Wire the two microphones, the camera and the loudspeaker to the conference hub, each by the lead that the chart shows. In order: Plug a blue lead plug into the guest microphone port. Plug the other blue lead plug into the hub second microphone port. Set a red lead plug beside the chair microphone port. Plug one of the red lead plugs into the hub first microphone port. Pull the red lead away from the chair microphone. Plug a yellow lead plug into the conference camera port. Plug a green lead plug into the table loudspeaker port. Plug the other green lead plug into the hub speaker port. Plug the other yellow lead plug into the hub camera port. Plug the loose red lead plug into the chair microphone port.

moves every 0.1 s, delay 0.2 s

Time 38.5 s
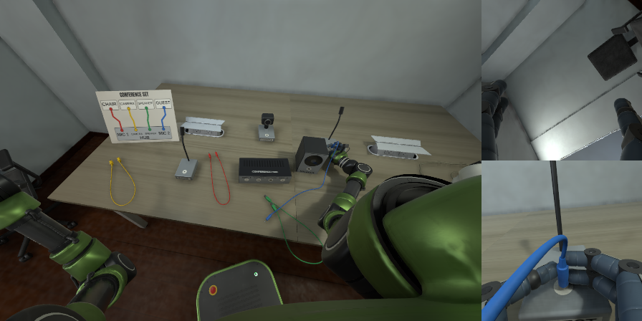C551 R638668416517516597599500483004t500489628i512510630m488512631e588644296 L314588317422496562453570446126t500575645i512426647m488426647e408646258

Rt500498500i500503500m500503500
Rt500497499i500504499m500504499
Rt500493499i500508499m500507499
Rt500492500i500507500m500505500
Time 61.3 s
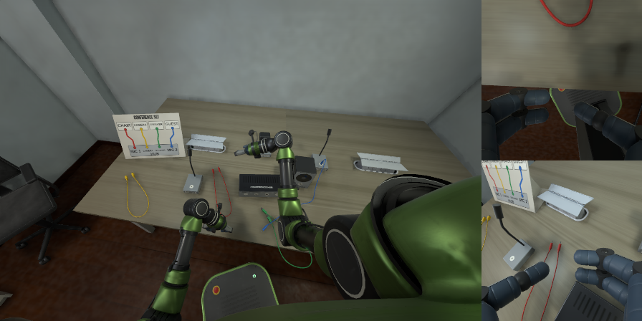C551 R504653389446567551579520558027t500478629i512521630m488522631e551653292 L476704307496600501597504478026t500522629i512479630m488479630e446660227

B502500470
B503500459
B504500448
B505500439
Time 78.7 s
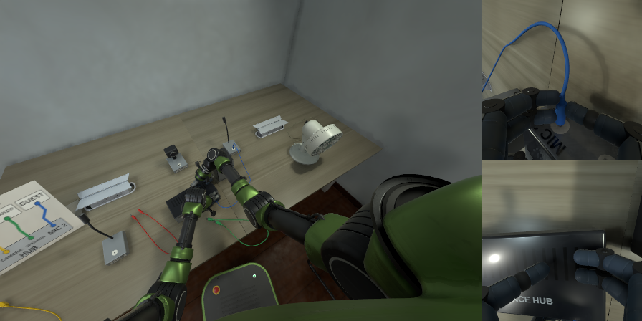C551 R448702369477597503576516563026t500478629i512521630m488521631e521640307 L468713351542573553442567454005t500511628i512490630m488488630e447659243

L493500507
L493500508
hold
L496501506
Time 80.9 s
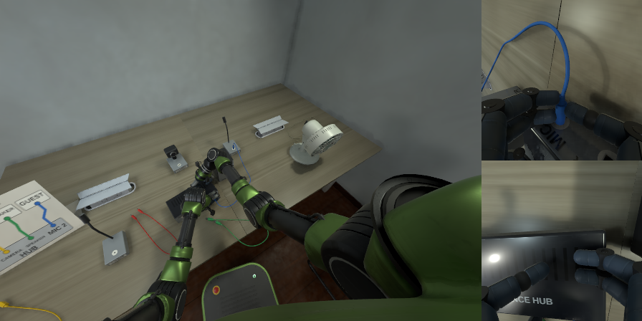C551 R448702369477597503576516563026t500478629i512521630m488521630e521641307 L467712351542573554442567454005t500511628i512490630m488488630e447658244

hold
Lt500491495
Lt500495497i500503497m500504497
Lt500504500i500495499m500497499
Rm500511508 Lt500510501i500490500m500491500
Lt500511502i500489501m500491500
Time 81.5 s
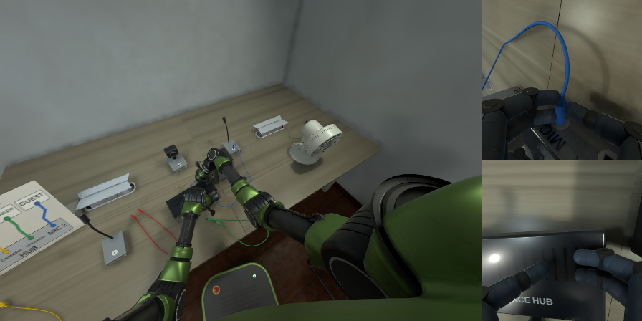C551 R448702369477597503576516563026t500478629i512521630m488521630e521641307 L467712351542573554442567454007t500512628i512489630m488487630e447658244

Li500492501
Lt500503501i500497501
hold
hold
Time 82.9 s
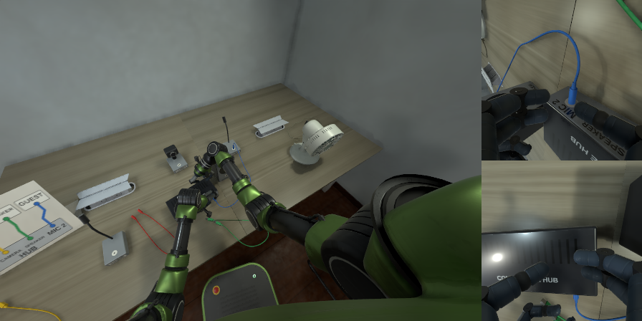C551 R449686368476597503576517563029t500478629i512521630m488526633e523642305 L466696345543570557443570458027t500522630i512479631m488478630e447659235

R500466500 L503449496508500498500
R501476499m500499500 L503456496507500499500
R501486499 L502467497505500499500
L502477498504500499500
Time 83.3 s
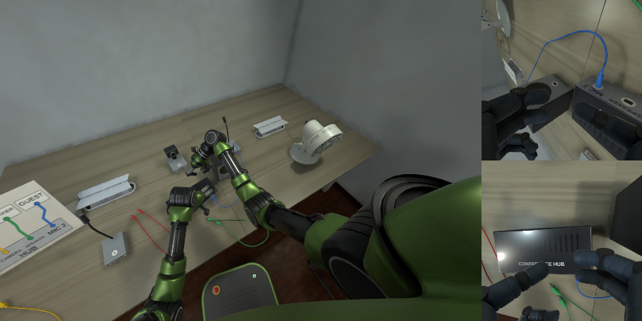C551 R449671368476597503576517563027t500478629i512521630m488522631e521640307 L467677344544563565444575465027t500522630i512479631m488478630e447660233

L501488499
hold
hold
hold
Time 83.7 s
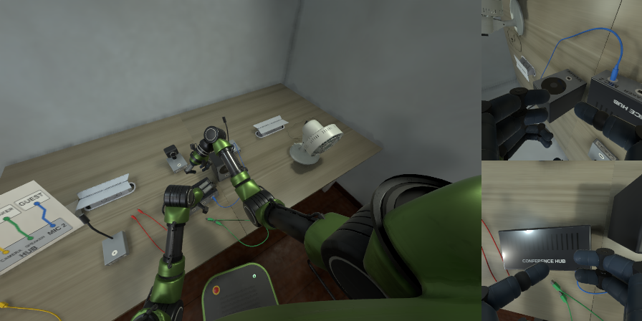C551 R450668368476597503576517563026t500478629i512521630m488521631e521640307 L467669343544559567445577468027t500522630i512479631m488478630e447660233

hold
hold
L501499498
R501500499
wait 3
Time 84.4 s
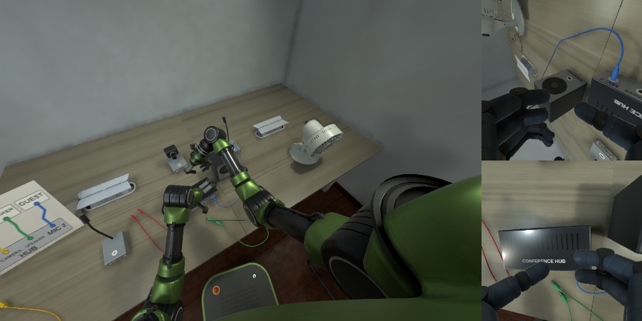C551 R450668368476597503576517563026t500478629i512521630m488521631e521640307 L467669343544559567445577468027t500522630i512479631m488478630e447660233

L494500499500500502500
L485501499500499503500
L471502499500497506500
L458504499499495508500
L444504499498493511500
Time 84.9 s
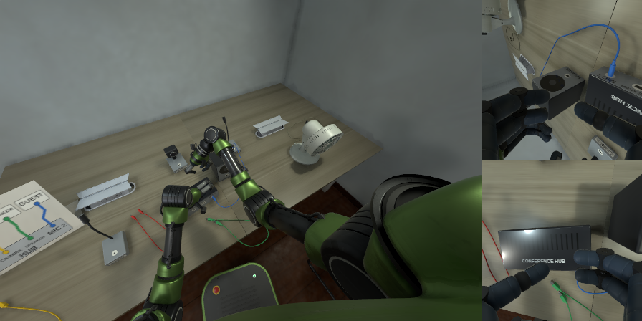C551 R450668368476597503576517563026t500478629i512521630m488521631e521640307 L462670343541561568442575468027t500522630i512479631m488478630e447660233

L435505498497492513500
L429505497496492514500
L428506495495492514500
L428507494494492513500
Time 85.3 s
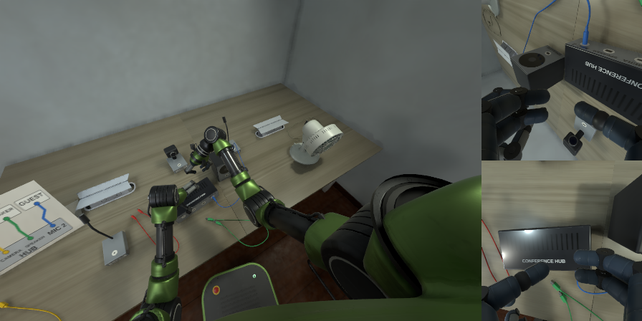C551 R450668368476597503576517563026t500478629i512521630m488521631e521640307 L440672343526568569435565460027t500522630i512479631m488478630e446659234

L428509493492492512500
L428511493490492511500
L428514492488492510500
L429517492487492509500
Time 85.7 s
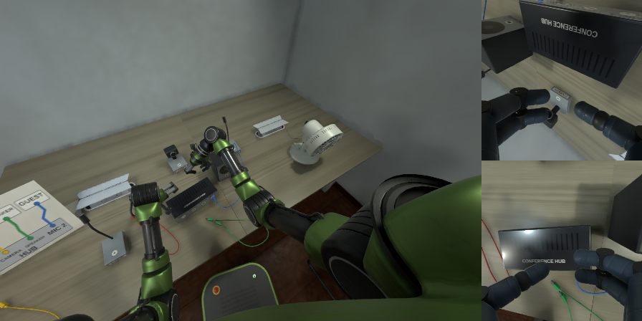C551 R450668368476597503576517563026t500478629i512521630m488521631e521640307 L413675341510577563431551449027t500522630i512479631m488478630e443659239

L431521491485492507500
L433526491482493505500
L435530491480493503500
L438534490477494500500
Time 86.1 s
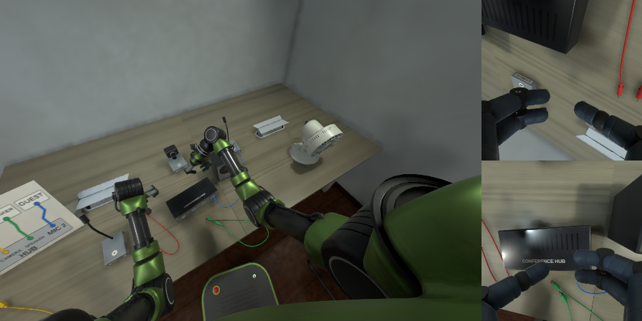C551 R450668368476597503576517563026t500478629i512521630m488521631e521640307 L388683338498587549433535435027t500522630i512479631m488478630e436657248

L442538488476494498500
L450538488476495496500
L460534488477496495500
L473526490482497495500
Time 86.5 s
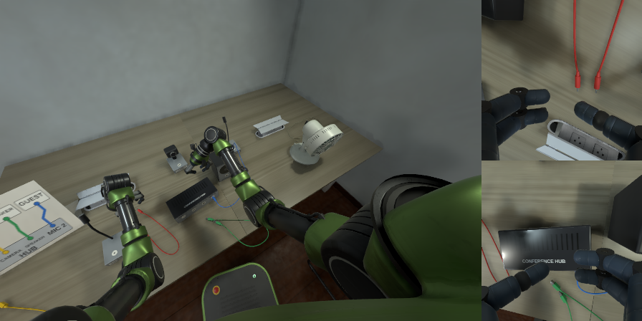C551 R450669368476597503576517563026t500478629i512521630m488521631e522640307 L367697333498597522438516423027t500522630i512479631m488478630e425650262

L484517491487498497500
L493509494493499499500
hold
hold
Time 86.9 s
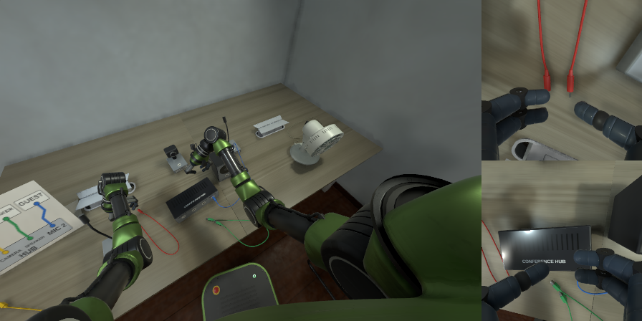C551 R450669368476597503576517563026t500478629i512521630m488521631e522640307 L359705330502600504441505420027t500522630i512479631m488478630e417644270

L501499500500500500500
hold
hold
L501504498500499500500
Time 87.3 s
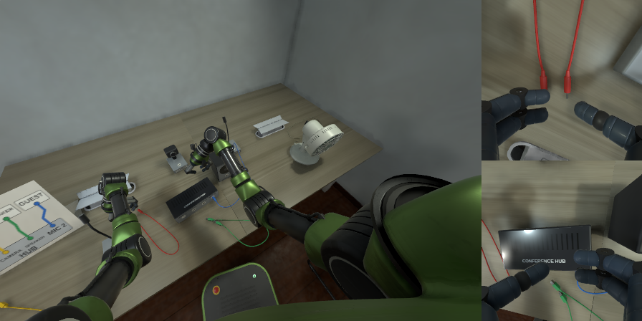C551 R450668368476597503576517563026t500478629i512521630m488521631e522640307 L359705330503600504441504420027t500522630i512479631m488478630e417644271

R501499499 L501510497500497500500
L500520495500495501500
L500527494501494501500
L500529495501494501500
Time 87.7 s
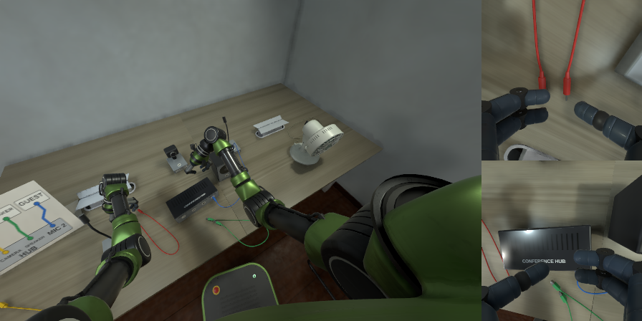C551 R450668368476597503576517563026t500478629i512521630m488521631e522640307 L358709329502600503443504418027t500522630i512479631m488478630e417643271

L500526496
L500520497
L501516498500499500500
L502511499
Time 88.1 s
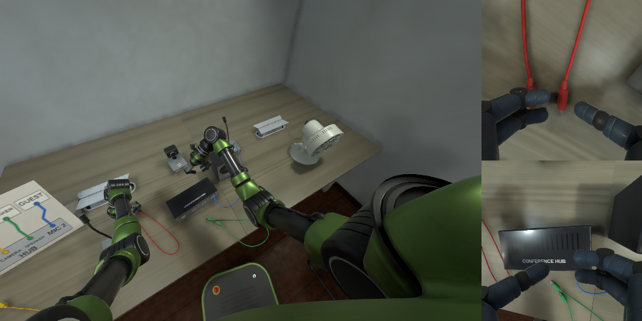C551 R450668368476597503576517563026t500478629i512521630m488521631e522640307 L358719328502600504448504415027t500522630i512479631m488478630e416643271

L501507500
L502506499m500500501
Lt500496500i500503501m500503501
Lt500495500i500504501m500504501
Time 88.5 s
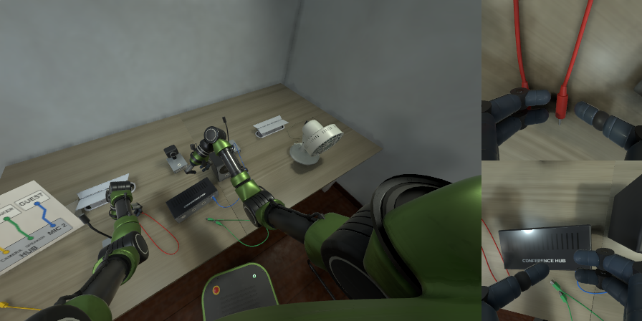C551 R449668368476597503576517563026t500478629i512521630m488521631e521640308 L357721329502600505448505415026t500522629i512480630m488479630e414642273

Lt500495500i500504501m500504501
Lt500495500i500504500m500504500
L501506497t500495500i500504500m500504500
Lt500495500i500504500m500504500
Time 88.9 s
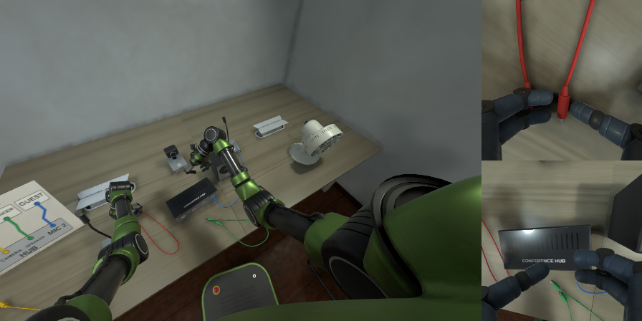C551 R449669369476597503576517563026t500478629i512521630m488521631e521640308 L358720329502600506448506415017t500516629i512483630m488482630e414642272

Lt500495500i500504501m500504501
Lt500495500i500504501m500504501
Lt500495500i500503501m500504501
Lt500499499i500499500m500499500
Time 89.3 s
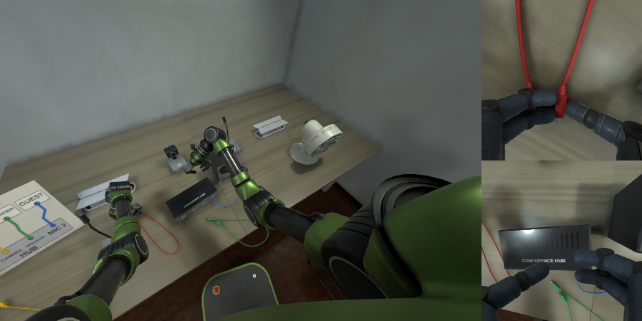C551 R449668369476597503576517563026t500478629i512521630m488521631e521640308 L357720329502600506448506415007t500511630i512487630m488487630e414642272

Lt500497497i500501499m500501499
hold
Li500502500m500502500
Lt500497499
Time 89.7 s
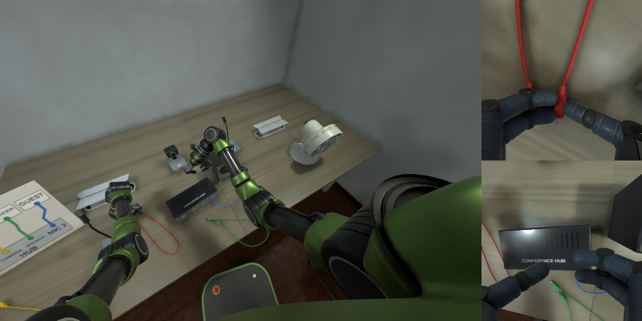C551 R449668369476597503576517563026t500478629i512521630m488521631e521640308 L357720329502600506448506415006t500510629i512487629m488487629e414642272

hold
L501505498
L501504498
L501500498
L501494498
L502484498
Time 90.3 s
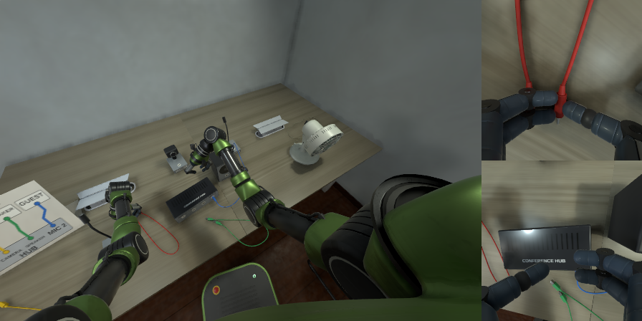C551 R449668369476597503576517563026t500478629i512521630m488521631e521640308 L357720329502600506448506415006t500509629i512487630m488486630e414642272

L502473499
L502464499
L502462499
L501468499
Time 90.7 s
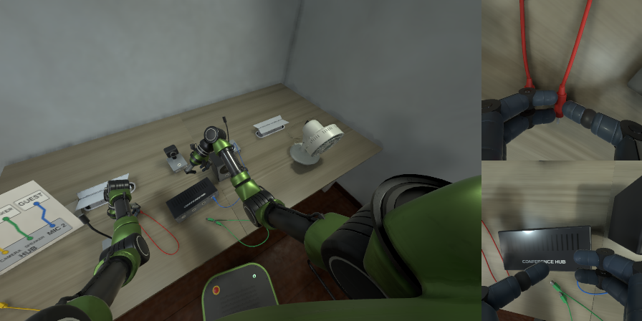C551 R450668368476597503576517563026t500478629i512521630m488521631e522640307 L358714328502600505448505415005t500509629i512487630m488487630e417644270

L501477499
L501487499i500503498m500503498
hold
hold
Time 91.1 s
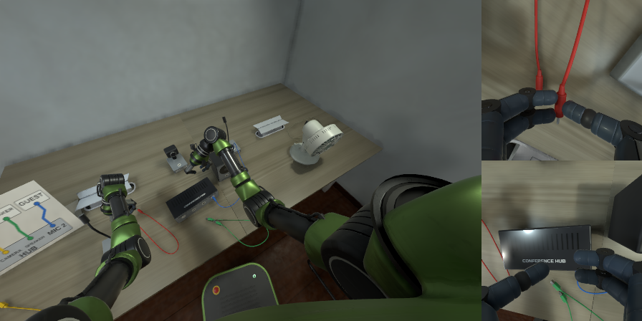C551 R450668368476597503576517563026t500478629i512521630m488521631e522640307 L358704328501600504448505415005t500509629i512487630m488487630e417644270

hold
hold
Lt500497498i500504498m500504498
L501499500
Lt500496498i500505498m500505498
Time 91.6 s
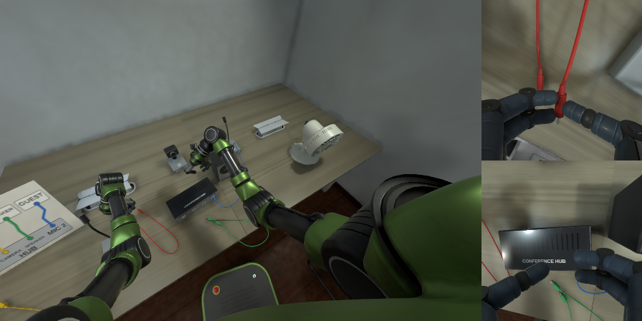C551 R450668368476597503576517563026t500478629i512521630m488521631e522640307 L358703328502600504448504415005t500509629i512487630m488487630e417644270

hold
Lt500495497i500506497
hold
hold
L501507500t500494497m500506497
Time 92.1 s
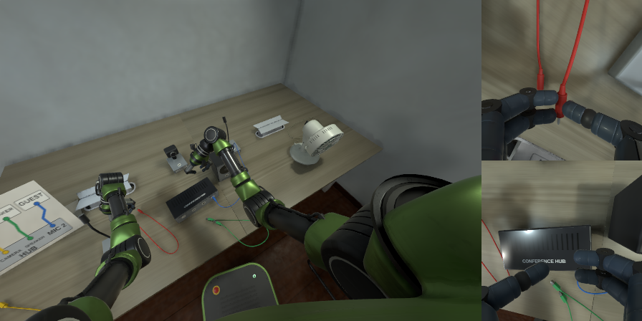C551 R450668368476597503576517563026t500478629i512521630m488521631e522640307 L358703328502600504448504415004t500509629i512488630m488487630e417644270

L502517500
L502528500
L502534500500501500500
L502532499
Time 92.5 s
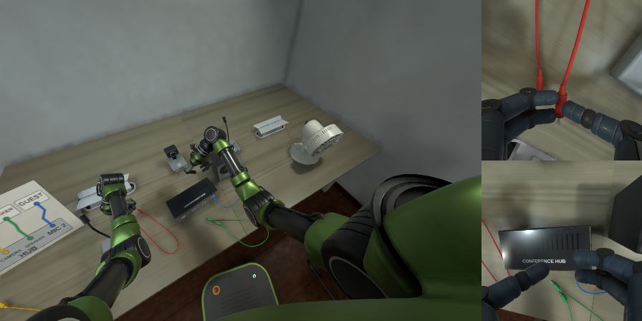C551 R450668368476597503576517563026t500478629i512521630m488521631e522640307 L358707328502600504448504415004t500509628i512488630m488487630e416644270

L502526499
L501517499
L501511499t500496498i500505497m500504497
L501505499t500499499i500502499m500502499
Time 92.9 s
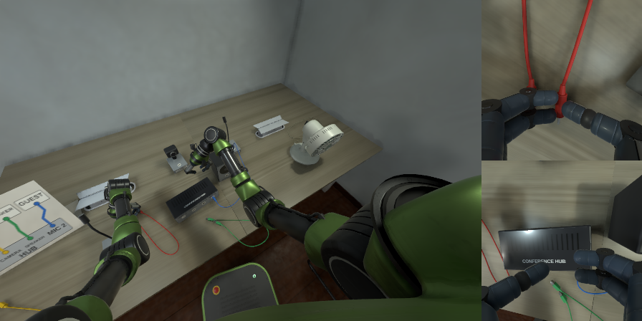C551 R450668368476597503576517563026t500478629i512521630m488521631e522640307 L359719328502600504447504415004t500509628i512488630m488487630e415642272

Lt500501500i500499500m500499500
Lt500502500i500498500m500498500
Lt500503500i500496500m500496500
Lt500504500i500495500m500495500
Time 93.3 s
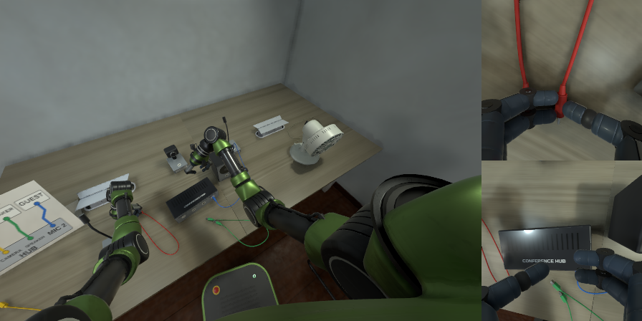C551 R450668368476597503576517563026t500478629i512521630m488521631e521640307 L358720328502600504447505415006t500510629i512487630m488487630e415642272

Lt500508501i500494501m500494501
Lt500506501i500494501m500494501
Li500495501m500495501
L502502499
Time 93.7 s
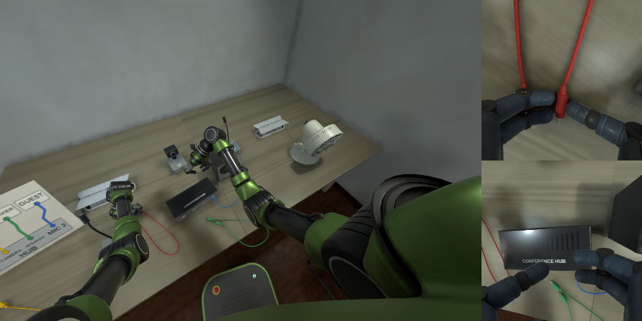C551 R450668368476597503576517563026t500478629i512521630m488521631e521640307 L358720328502600505447505415017t500516629i512482630m488482630e415642272

L502504499i500498501m500498501
L502505499
L502507499
Li500500501m500500501
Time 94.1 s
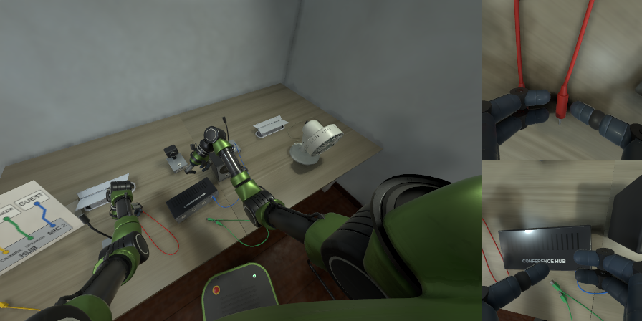C551 R450668368476597503576517563026t500478629i512521630m488521631e521640307 L358721329502600505447505415022t500518629i512479630m488479630e415642272

Lt500496500i500503501m500503501
Lt500495500i500504500m500504500
L501507498t500495500i500505500m500505500
Lt500495500i500505500m500505500
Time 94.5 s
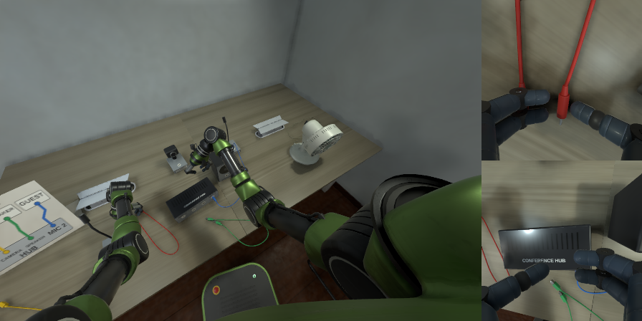C551 R449668369476597503576517563026t500478629i512521630m488521631e521640308 L358721329502600506447506415020t500516629i512480631m488479631e414642273

Lt500495500i500504500m500504500
Lt500495500i500504501m500504501
Lt500498500i500503501m500503501
Lt500499499i500499501m500499501
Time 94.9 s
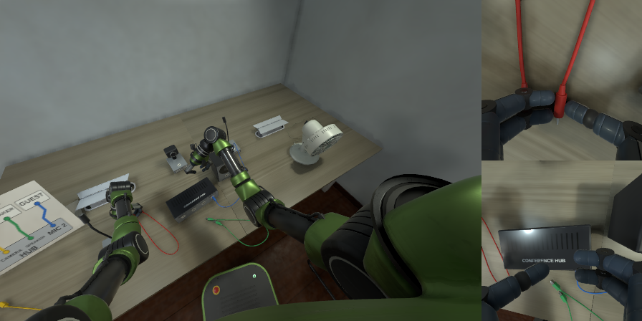C551 R449668369476597503576517563026t500478629i512521630m488521631e521640308 L358721329502600506447507415008t500510629i512485629m488485629e414642273

Lt500496497i500501499m500501499
Lt500494495i500503498m500503498
Lt500493496
hold
